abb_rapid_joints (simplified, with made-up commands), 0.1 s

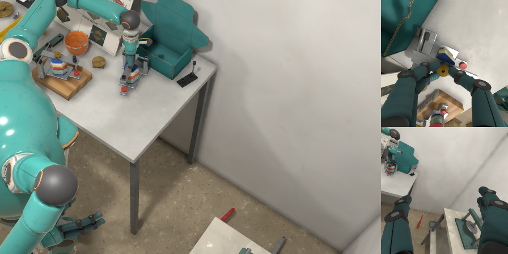R joints 168 65 74 144 -133 -115 -132, 155 -371 347, 90 42 -9, 40 -76 52, 126, tips 0 -75 146, 12 74 147, -12 74 147. L joints 75 77 -59 105 -88 90 -59, 455 315 118, 0 1 -100, -23 -97 -1, 15, tips 0 16 145, 12 -16 145, -12 -17 146. Torso joints 473. Base. Camera 143 -971 1629, 25 51 -83, 95 -30 10
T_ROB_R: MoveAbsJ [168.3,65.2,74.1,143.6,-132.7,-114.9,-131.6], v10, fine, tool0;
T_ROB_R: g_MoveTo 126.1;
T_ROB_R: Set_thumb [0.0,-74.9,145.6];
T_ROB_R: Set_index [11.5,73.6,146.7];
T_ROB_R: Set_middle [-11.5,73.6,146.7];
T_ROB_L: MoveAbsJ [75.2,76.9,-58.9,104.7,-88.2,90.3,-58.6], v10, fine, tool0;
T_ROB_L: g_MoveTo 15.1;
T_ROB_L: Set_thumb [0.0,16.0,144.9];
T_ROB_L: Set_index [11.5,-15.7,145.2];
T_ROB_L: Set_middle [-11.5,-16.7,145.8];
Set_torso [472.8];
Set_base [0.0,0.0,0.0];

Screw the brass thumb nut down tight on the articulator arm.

T_ROB_R: MoveAbsJ [168.1,65.2,74.5,143.7,-132.4,-114.6,-131.5], v20, fine, tool0;
T_ROB_L: MoveAbsJ [74.8,77.3,-59.7,105.1,-88.4,89.2,-88.7], v40, fine, tool0;
T_ROB_L: g_MoveTo 0.1;
T_ROB_L: Set_thumb [0.0,-4.0,136.0];
T_ROB_L: Set_index [11.5,-1.8,139.7];
T_ROB_L: Set_middle [-11.5,-1.0,139.6];
Set_torso [473.8];
Set_base [0.0,0.1,0.0];
